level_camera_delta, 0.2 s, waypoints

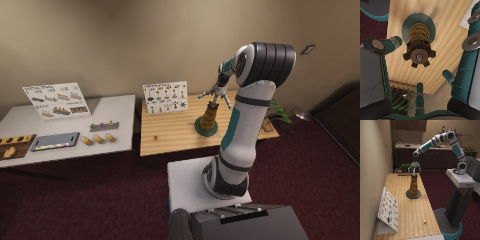R 259 653 610, 0 100 3, 43 -3 90, 112, tips 0 -66 147, 113 -37 129, 37 51 146, -37 51 147, -112 -37 129. Base. Camera 1786, 0 83 55, 100 0 0

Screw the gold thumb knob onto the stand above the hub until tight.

R501484500500500500499t500503500i500500500m500500500r500500500l500500500
